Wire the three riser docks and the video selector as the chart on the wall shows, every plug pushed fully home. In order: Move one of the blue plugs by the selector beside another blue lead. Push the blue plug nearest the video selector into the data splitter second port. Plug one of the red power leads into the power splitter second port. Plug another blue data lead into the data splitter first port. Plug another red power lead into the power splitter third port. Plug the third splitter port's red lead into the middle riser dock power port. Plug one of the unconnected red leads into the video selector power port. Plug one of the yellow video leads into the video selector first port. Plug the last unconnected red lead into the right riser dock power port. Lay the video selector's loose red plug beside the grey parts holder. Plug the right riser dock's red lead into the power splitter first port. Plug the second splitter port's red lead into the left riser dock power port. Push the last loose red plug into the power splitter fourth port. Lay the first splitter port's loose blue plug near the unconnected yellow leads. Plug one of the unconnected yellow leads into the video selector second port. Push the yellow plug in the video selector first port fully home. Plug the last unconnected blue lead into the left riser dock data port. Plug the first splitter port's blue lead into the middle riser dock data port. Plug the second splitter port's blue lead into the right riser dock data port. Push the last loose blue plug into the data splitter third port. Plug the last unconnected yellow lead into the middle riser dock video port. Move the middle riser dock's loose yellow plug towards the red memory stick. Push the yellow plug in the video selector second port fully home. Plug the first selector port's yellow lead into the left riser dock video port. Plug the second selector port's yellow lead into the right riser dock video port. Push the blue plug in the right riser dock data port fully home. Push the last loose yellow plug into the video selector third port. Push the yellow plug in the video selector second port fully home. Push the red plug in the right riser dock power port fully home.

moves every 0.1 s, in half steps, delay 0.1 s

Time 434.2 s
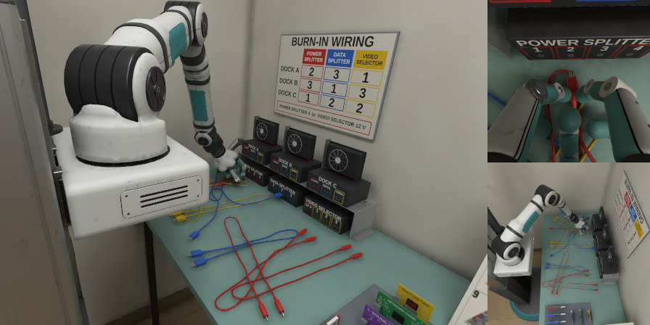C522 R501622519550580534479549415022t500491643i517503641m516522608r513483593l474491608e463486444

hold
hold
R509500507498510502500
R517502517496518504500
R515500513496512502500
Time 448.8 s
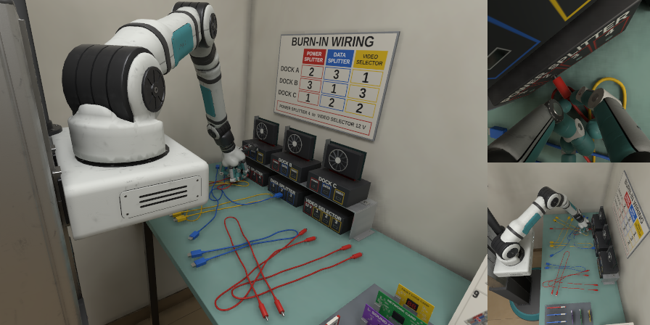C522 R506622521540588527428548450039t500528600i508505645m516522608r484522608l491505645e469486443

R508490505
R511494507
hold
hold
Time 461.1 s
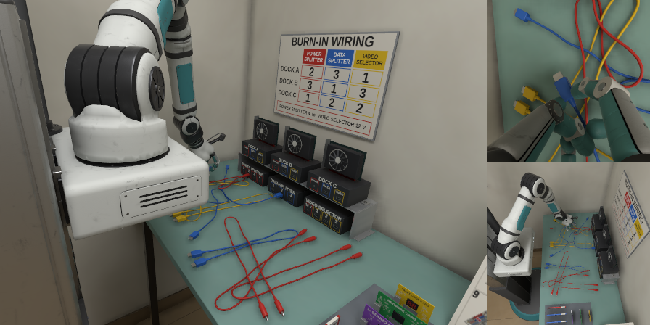C522 R475610502529584546452554431039t500528600i515498644m516522608r484522608l487499643e455463432

R583500409498546496500
R592502420500538496500
R601506432500528496500
R610512449502516494500
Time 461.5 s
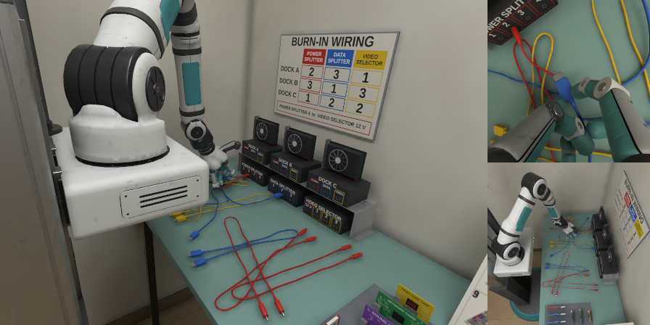C522 R495610484542584536436555447039t500528600i515498644m516522608r484522608l487499643e464461430

R614518467502506494500
R610530495502506496500
R600542522502512498500
R572540528502512498500
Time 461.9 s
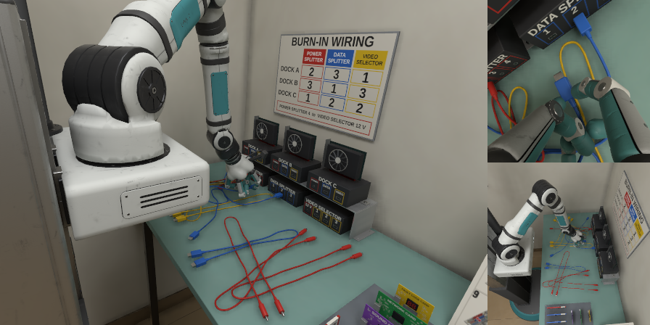C522 R519617483546582534434557452039t500528600i515498644m516522608r484522608l487499643e479469431

R544528525502508498500
R519512513
R506502502500502500500
hold
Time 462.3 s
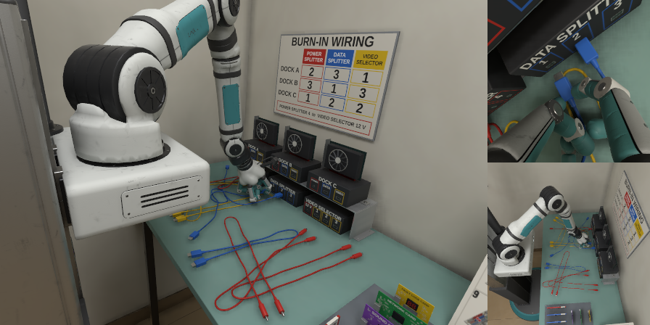C522 R525621486548582532432558455039t500528600i515498644m516522608r484522608l487499643e482474433

hold
hold
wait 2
R504500504502496498500
R509500509504494496500
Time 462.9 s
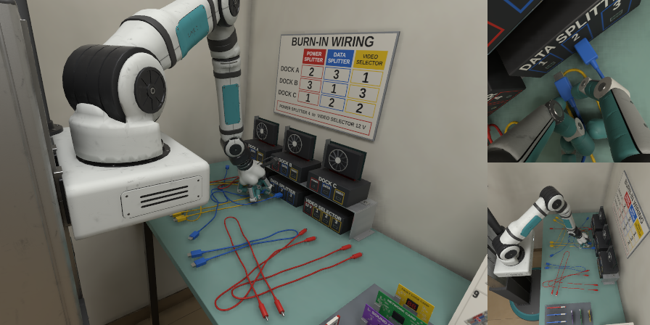C522 R525621486548581532432558455039t500528600i515498644m516522608r484522608l487499643e482475433

R511500507504496496500
R510498505
R508498503
R506498504
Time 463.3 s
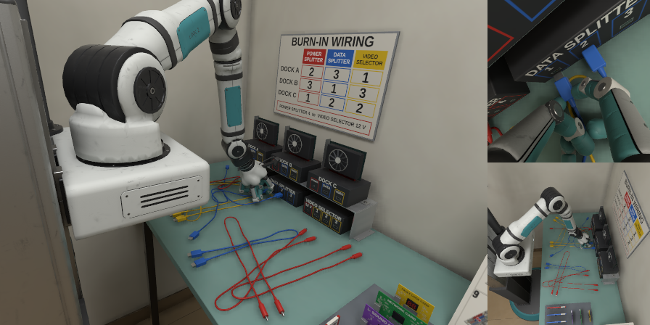C522 R528621489549580535435560454039t500528600i515498644m516522608r484522608l487499643e483476434

R506498504
R508498503
hold
R506496502
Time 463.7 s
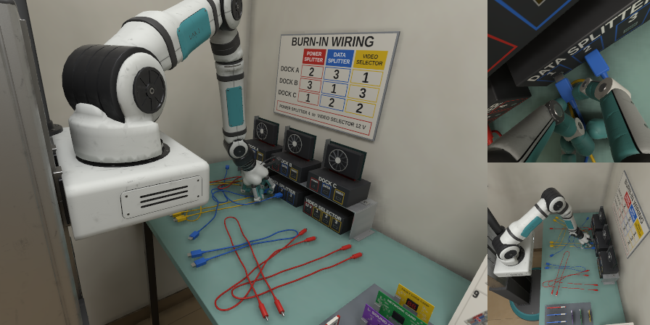C522 R529622489549580535435560454039t500528600i515500644m516522608r484522608l488500643e484477434

hold
hold
R504496502
R506496504
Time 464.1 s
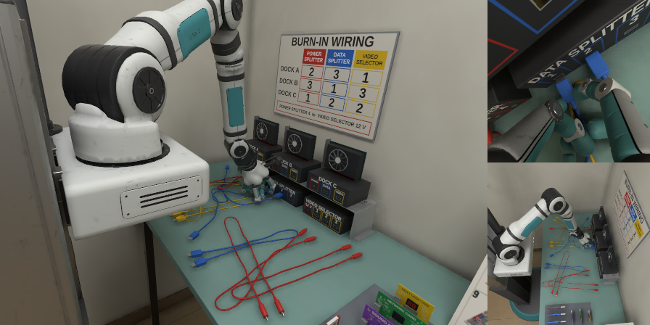C522 R529622489549580535435560454039t500528600i515500644m516522608r484522608l488501643e484476434

R510496505
R510496505
hold
hold
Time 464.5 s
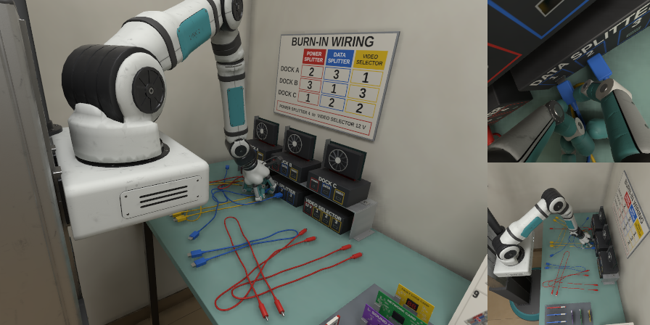C522 R530622490549580535435560453039t500528600i515502643m516522608r484522608l488503642e484477434

R506496502
R504498500
hold
R504498500
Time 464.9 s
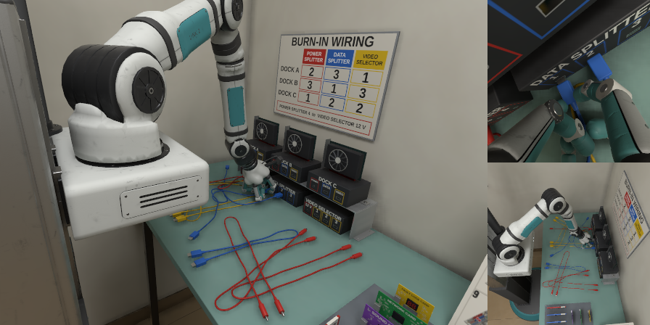C522 R530622490549580535435560454039t500528600i515502643m516522608r484522608l488503642e484477434

hold
hold
R508496503
R512496505500498500500
R515496507
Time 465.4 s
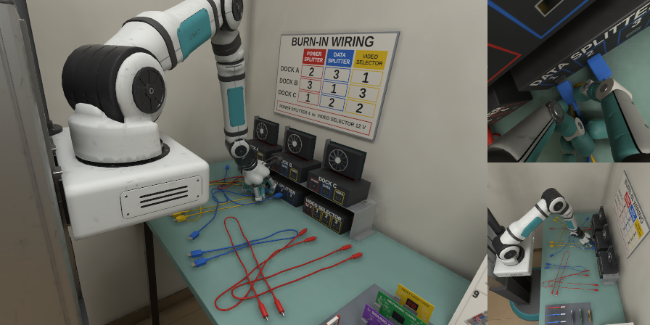C522 R530622490549580535435560453039t500528600i515502643m516522608r484522608l488503642e485477433

R515494509
R513496507
hold
R508498503
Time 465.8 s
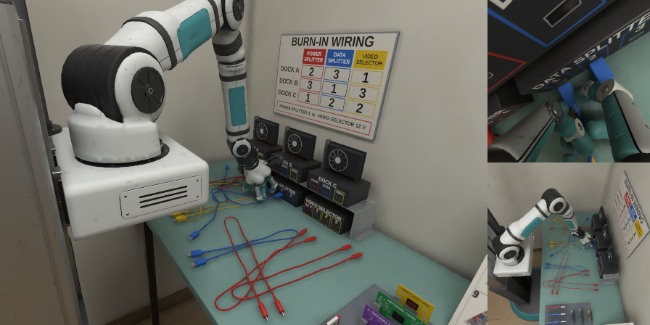C522 R531621491548581535435559453039t500528600i515504642m516522608r484522608l487505641e485477433

R506498504
hold
R506496502
hold
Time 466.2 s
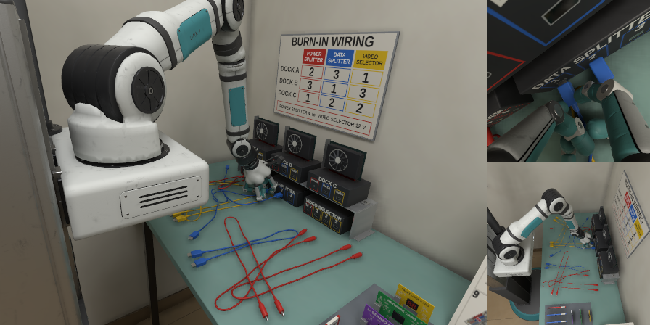C522 R531622491548580535435559453039t500528600i515504642m516522608r484522608l487504641e485477433

hold
Ri501497498l499497498
Ri508495500l492495500
hold
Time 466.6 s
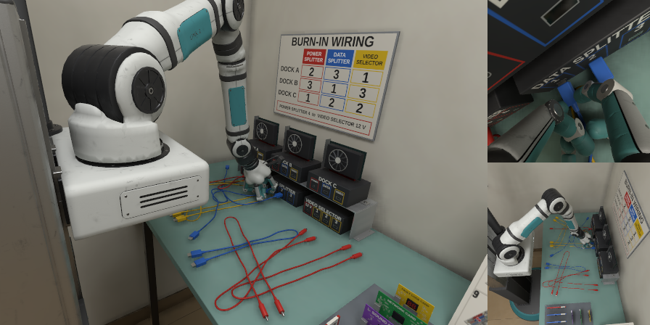C522 R531621491548580535435560453039t500528600i516503641m516522608r484522608l486503641e485477433

Ri508495499l492495499
Ri508498500l494498500
Ri503497503l499498503
R500498498i497498503l506498502
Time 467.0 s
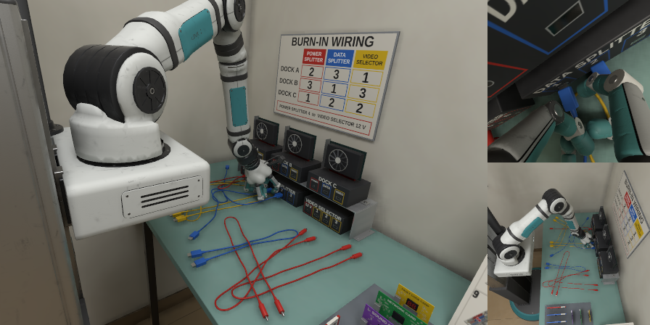C522 R532621491549580535435560453039t500528600i525497641m516522608r484522608l477498641e485477433

Ri495497503l508498502
R500498498i497498503l504498502
Ri499498502l500498503
Rl499498503
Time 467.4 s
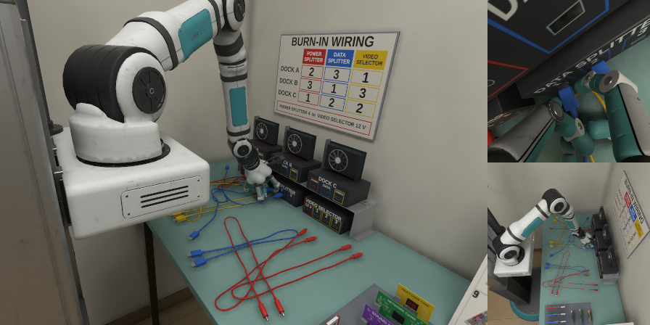C522 R532621491549580535435560453039t500528600i522494646m516522608r484522608l483496645e485477433

Rl500499502
Ri499500500
hold
R500498496500502502500
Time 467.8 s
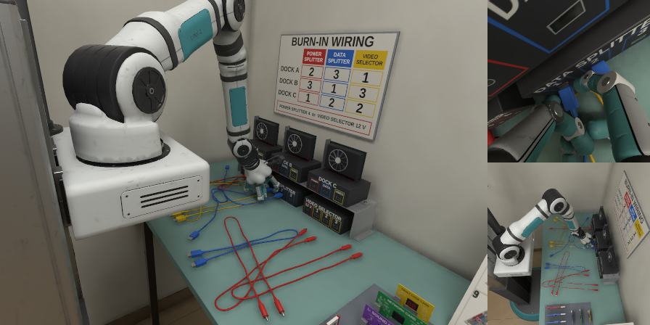C522 R532621491549580535435560453039t500528600i522493646m516522608r484522608l482494647e485477433

R498500496494502506500
R496502498491502511500
R494504498491502515500
R494504496491502515500
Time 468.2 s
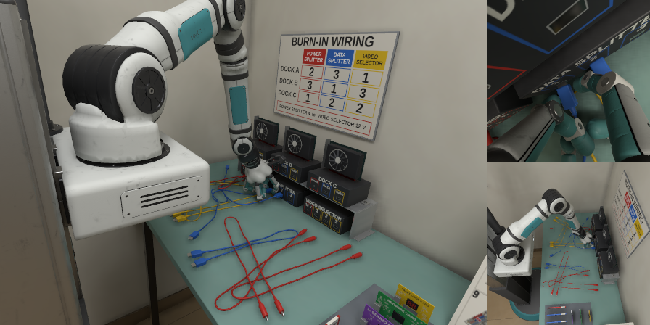C522 R531622491543585530430552451039t500528600i521493646m516522608r484522608l482494647e486477433

R487500493495502508500
R483498489
R481498485
R483498483
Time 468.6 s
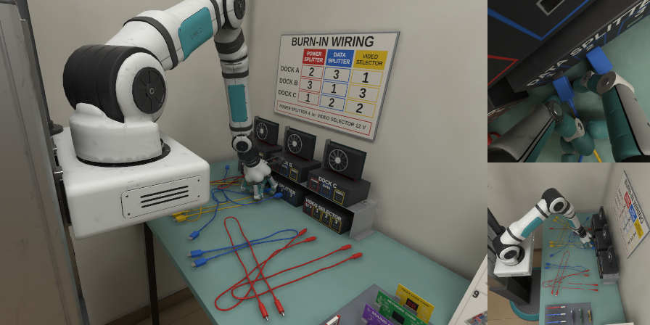C522 R527623489540588527428548451039t500528600i521493646m516522608r484522608l482494647e485475433

R489498489
hold
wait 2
Ri491503500l510503498
hold
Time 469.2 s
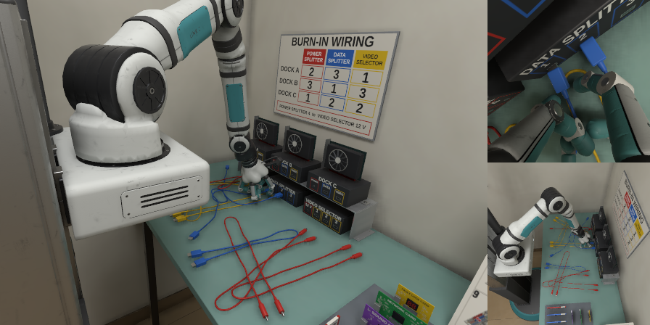C522 R526623488540588527428548451039t500528600i521493646m516522608r484522608l483494647e484475433

Ri491503500l511504498
Ri489503497l508503498
Ri491503497l508503497
Ri487503495l511504494
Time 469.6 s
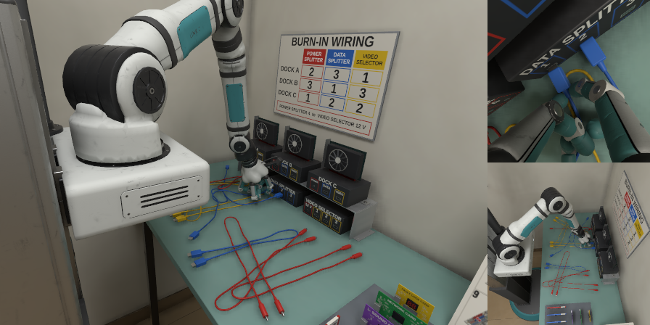C522 R526623488540587527428548451039t500528600i512497647m516522608r484522608l492498647e484475433

Ri486503494l514504491
Ri484502492l516504489
Ri482502489l517503488
Ri480501487l518502488
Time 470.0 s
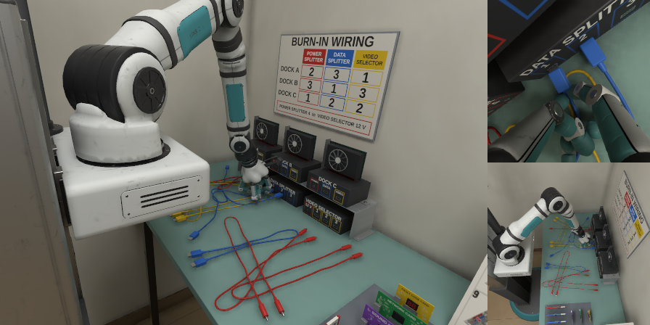C522 R526623488540587527428548451039t500528600i509498647m516522608r484522608l492499646e484475433

Rl519501487
hold
R500498498
R504494500
R510492499
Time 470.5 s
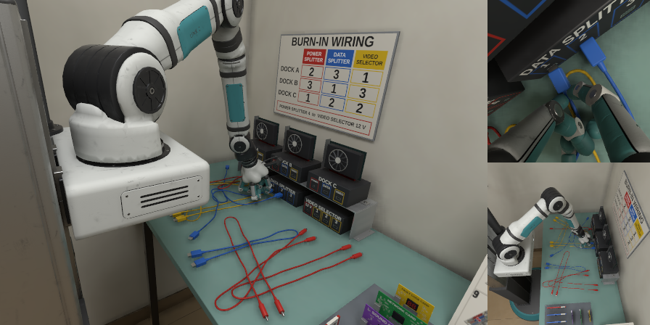C522 R526623488540588527428548451039t500528600i509498647m516522608r484522608l492499646e484475433

R514490501
R514490505i493499496l505498497
R515490507i489496494l509495496
R515492509i485492492l512491494
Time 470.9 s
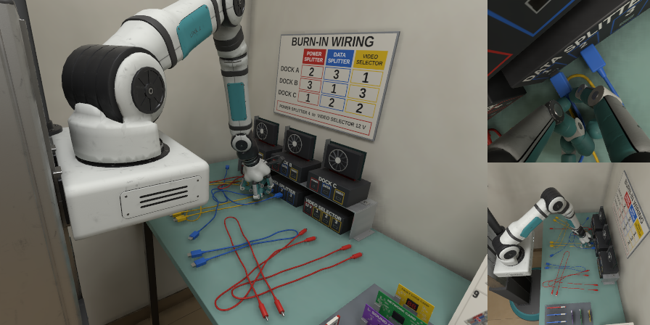C522 R528622488540588527428548450039t500528600i509503645m516522608r484522608l492503645e485474432

R517492511i482491491l515490493
R519492513i480492489l516490492
R515494511i479492488l519491491
hold
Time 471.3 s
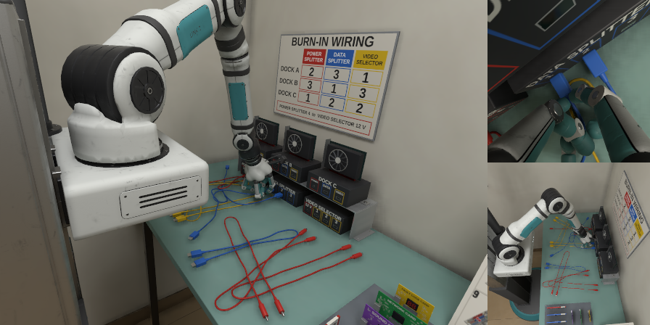C522 R529621489539588527427547450039t500528600i509503645m516522608r484522608l492503645e486475432

hold
R504496504
R498496498
R498496498
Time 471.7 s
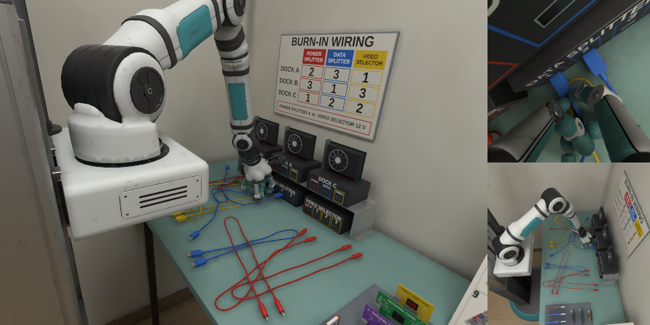C522 R528621489539588527427548450039t500528600i509499646m516522608r484522608l492500646e485474432

hold
Ri479495487l506499496
Ri479494487l509500494
Ri498496498l494496500
Ri509497501l492494501
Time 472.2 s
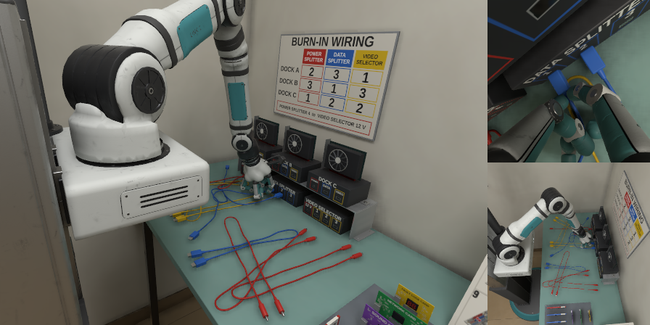C522 R528622488540588527427548450039t500528600i508499646m516522608r484522608l491499646e485474432

Ri509497501l492493500
Ri509497500l492492500
Ri508495500l492494500
Ri509495500l490497500
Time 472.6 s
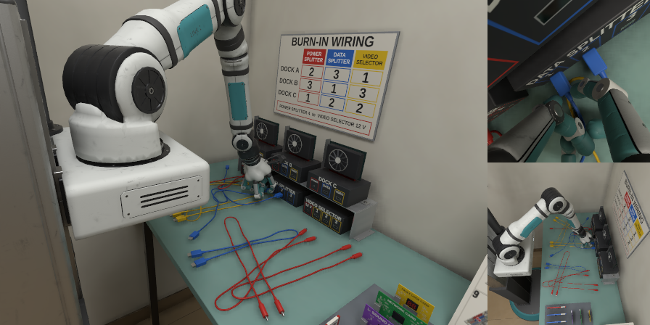C522 R529621489540588527428548451039t500528600i516496645m516522608r484522608l483492645e485474432

Ri508496501l494500501
Ri504498502l497502502
Rl500502501
Rl501501501
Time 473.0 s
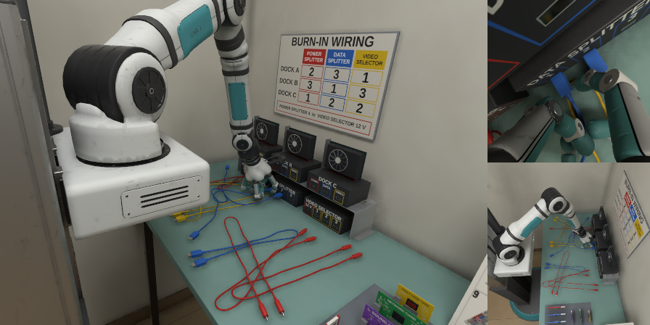C522 R529621489540588527428548451039t500528600i524492646m516522608r484522608l475492646e485474432

hold
Ri499500500
hold
R498494496
R485476487
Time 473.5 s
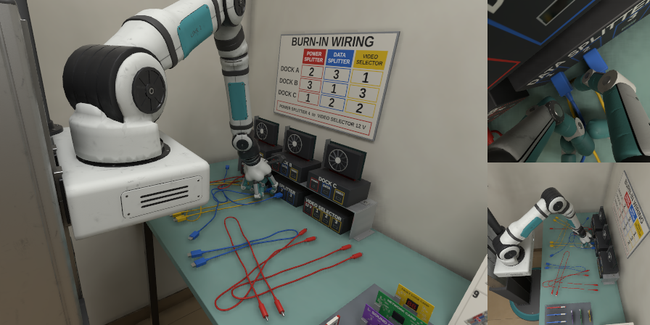C522 R529621489540588527428548451039t500528600i523492647m516522608r484522608l476493647e485474432

R470456472500500502500
R460446447496508506500
R460448423493516513500
R474466422491520517500
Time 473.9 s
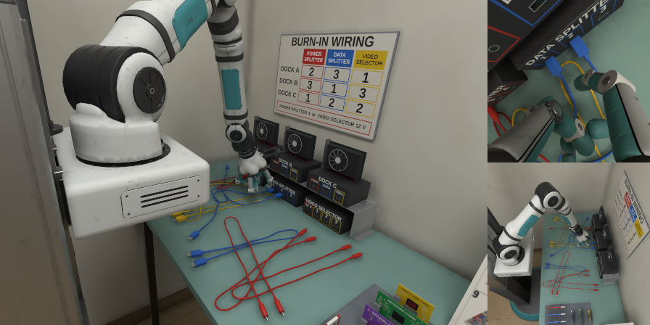C522 R521611479537590523423544454039t500528600i523492647m516522608r484522608l476493647e480461425

R491484433489520517500
R499492438489520517500
R499492438491522519500
R501492436493522519500
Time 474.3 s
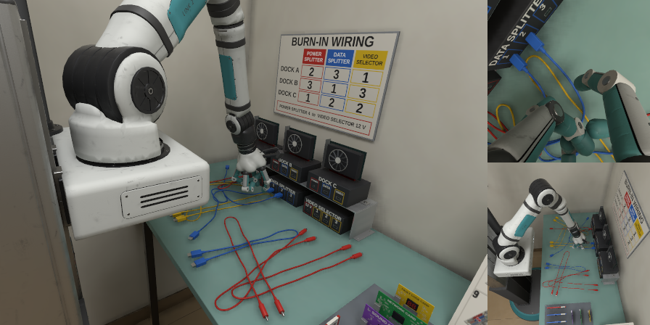C522 R519608465528595512412530464039t500528600i523492647m516522608r484522608l476493647e482456419

R501494436493522519500
R501496438491522519500
R503496432492524521500
R505496409494532523500
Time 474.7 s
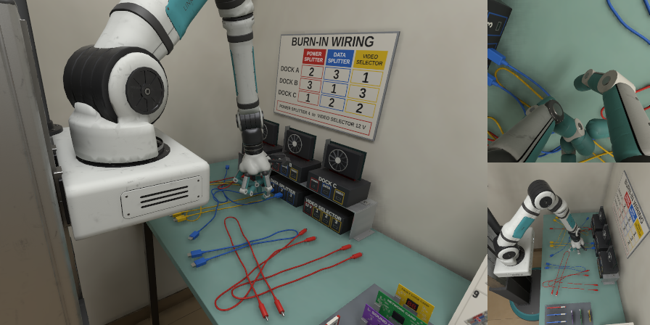C522 R519607451515599503403515479039t500528600i523492647m516522608r484522608l476493647e486453413

R505496387494538523500
R505496381493542515500
R503498381491542507500
R501500384486542499500
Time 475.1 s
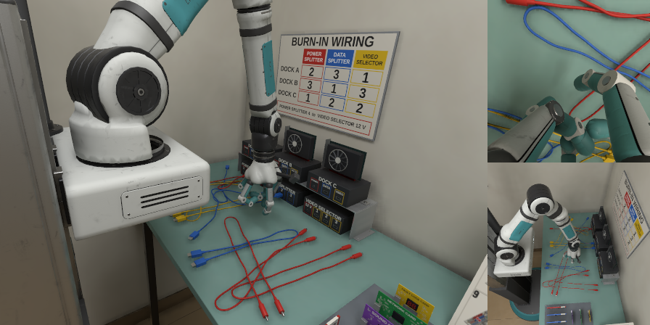C522 R520607425503600496400503509039t500528600i523492647m516522608r484522608l476493647e493449402

R501502390483538491500
R501502410481530485500
R500502426481524483500
R501504432481522483500
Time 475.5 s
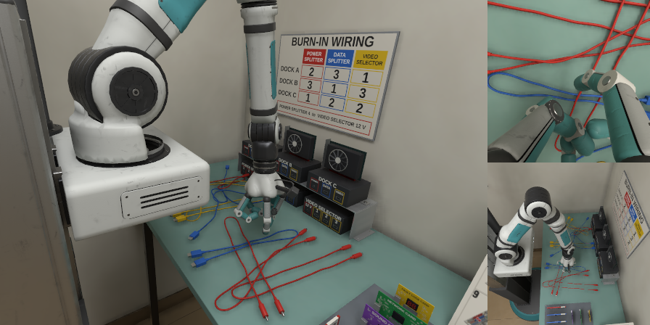C522 R520607405508598482406514532039t500528600i523492647m516522608r484522608l476493647e495448398

R500508420474524482500
R503510406468528478500
R504514403466528479500
R503520409469524482500
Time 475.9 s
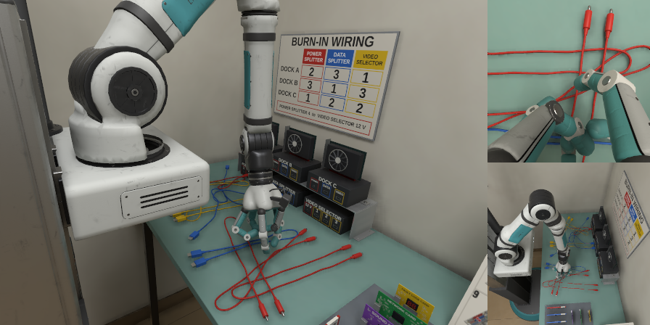C522 R520610385516590459417535545039t500528600i523492647m516522608r484522608l476493647e499453401

R502524430475518488500
R500522452481512491500
R500514474490506495500
hold
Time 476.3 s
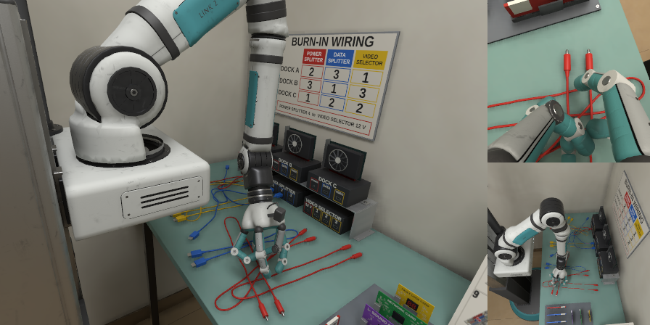C522 R520614373516582445425546547039t500528600i523492647m516522608r484522608l476493647e506461404

R500500498
hold
hold
hold
hold
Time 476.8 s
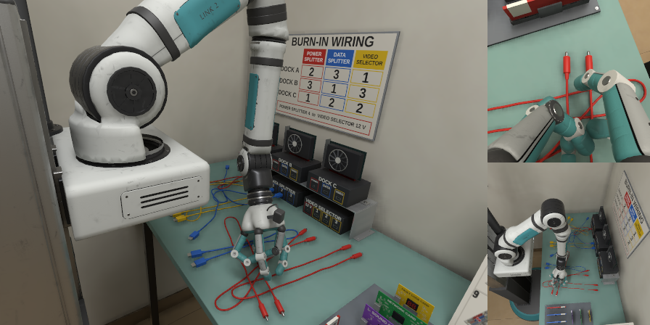C522 R521614373517582445425546547039t500528600i523492647m516522608r484522608l476493647e506461405

R500500498
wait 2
Rt500499509i499501495l502500495
Rt500486535i500500473l501500473
Rt500474543i500500464l500500464
Rt500478530i505498472l495498472
Rt500485513i506498490l494498490
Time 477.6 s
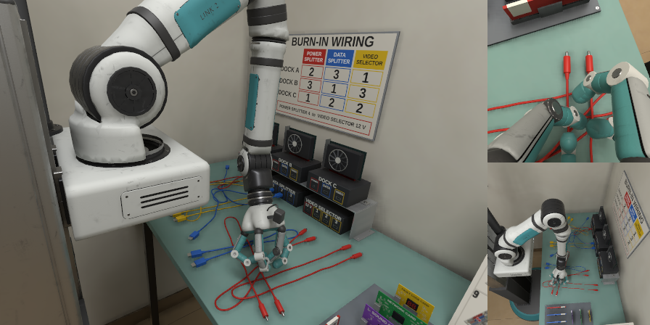C522 R521614373517582445425546547027t500510639i520493616m516522608r484522608l480494616e506461405

Ri505499497l495498497
Ri502499497l498499497
Ri501500497l499500497
Rt500499501
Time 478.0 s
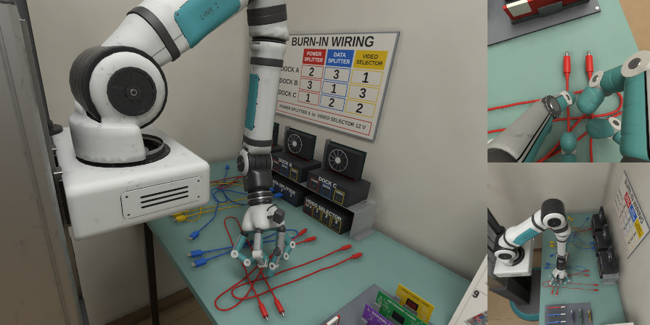C522 R521614373517582445425546547021t500501646i525492608m516522608r484522608l475492608e506461405

Rt500500499i494502502
Rt500483505i492503503
Ri492503503
Rt500482504i492503502
Rt500482502i492502502
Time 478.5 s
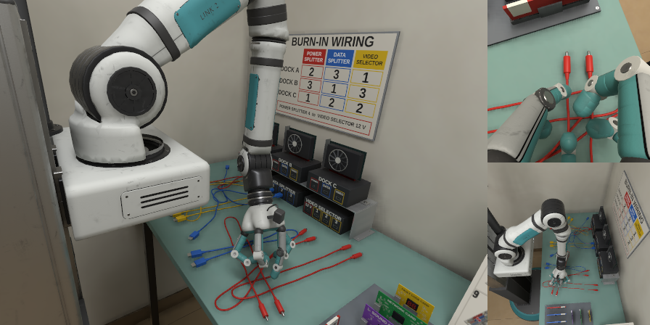C522 R521614373517582445425546547030t500485651i518495612m516522608r484522608l475492608e506461405

Rt500482502i493502502
Rt500482500i496501504
Rt500490499i498500505
Rt500498498i500500506
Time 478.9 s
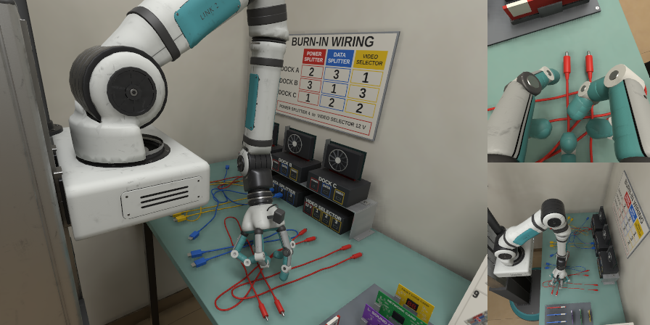C522 R521614373517582445425546547045t500464652i511497616m516522608r484522608l475492608e506461405

Rt500505497i501500506
Rt500506496i502500506
Rt500506496i502499506
Rt500505497i503499506
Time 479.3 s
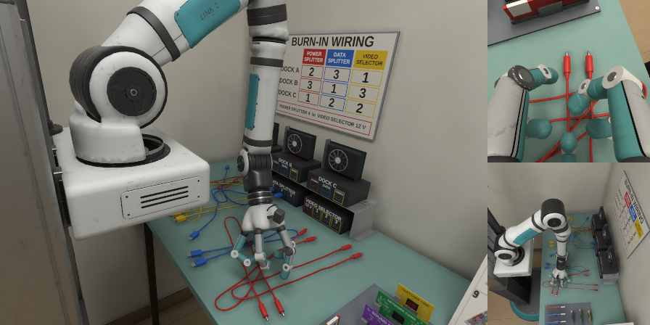C522 R521614373517582445425546547042t500468648i512496624m516522608r484522608l475492608e506461405

Rt500503498i503499506r504495502
Rt500501499i503499506r505493503
Ri503499506r505493503
Ri504499506r505493502
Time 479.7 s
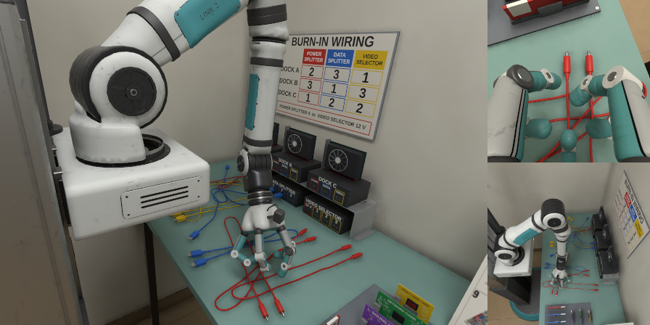C522 R521614373517582445425546547035t500472645i516495631m516522608r487517611l475492608e506461405

Rt500499501i504499506r505493502
Ri504499505r505493501
Ri504498505r505493501
Ri505498505r505493501
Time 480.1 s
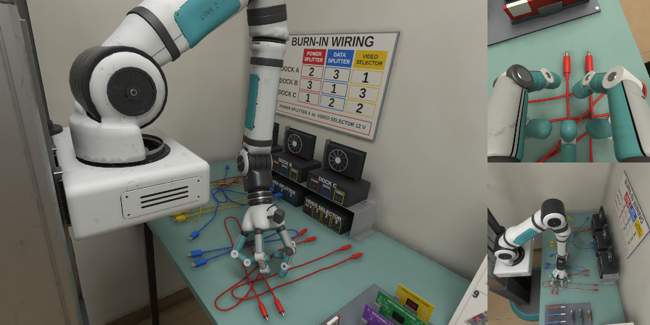C522 R521614373517582445425546547030t500471646i521493639m516522608r493509613l475492608e506461405

Ri505498505r505493500
Ri505499505r505493500
Ri505499504r506493498
Ri503499502r506493496
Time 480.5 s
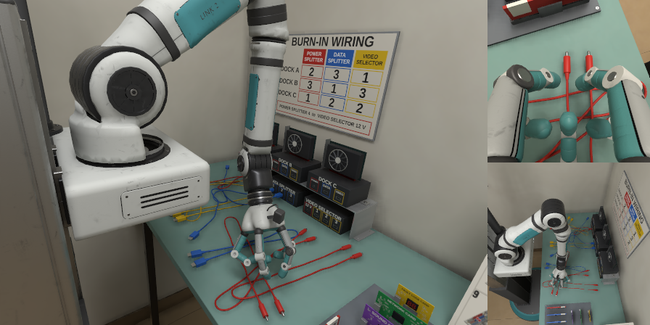C522 R521614373517582445425546547023t500470646i527491645m516522608r499501614l475492608e506461405

Rr506492494
Rr505492492
Rr505493491
Rr505493490
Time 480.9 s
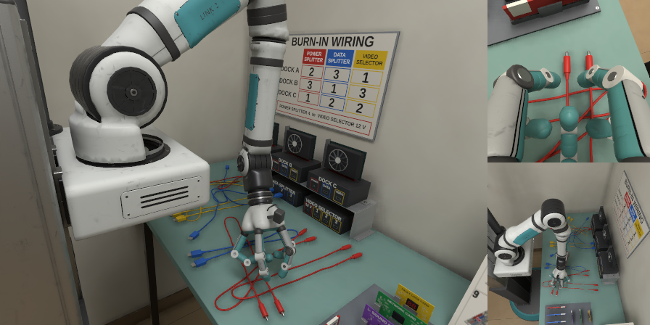C522 R521614373517582445425546547029t500470646i529491646m516522608r506492607l475492608e506461405

Rr505494490
Rr504494490
hold
hold
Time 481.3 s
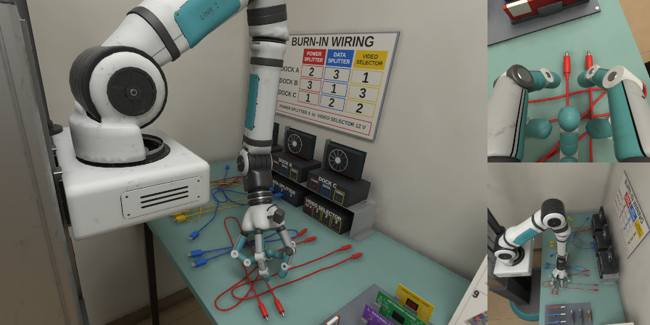C522 R521614373517582445425546547035t500470646i529491646m516522608r511484596l475492608e506461405

hold
hold
hold
R505516484t500501499
R510532471500498500500
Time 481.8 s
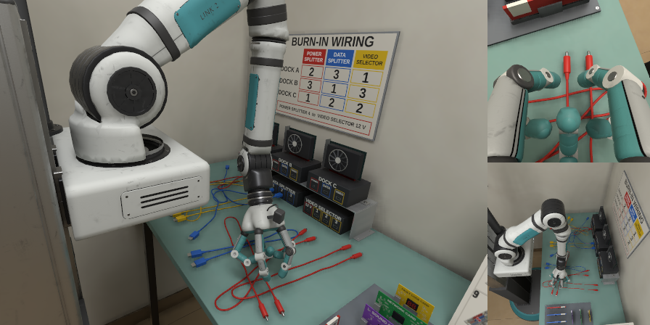C522 R521615373517582445425547547036t500470646i529491646m516522608r512483593l475492608e508463404

R511536467
R512534469500498500500
R506532479
R501528492
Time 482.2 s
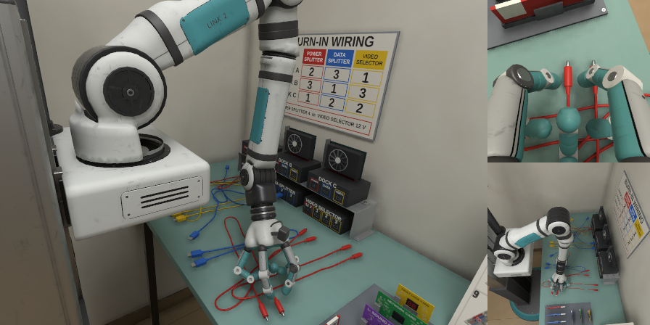C522 R523623367517582445424546546035t500472645i529490646m516522608r512483593l475492608e516471403

R500520498
R500510500
R498504498
hold
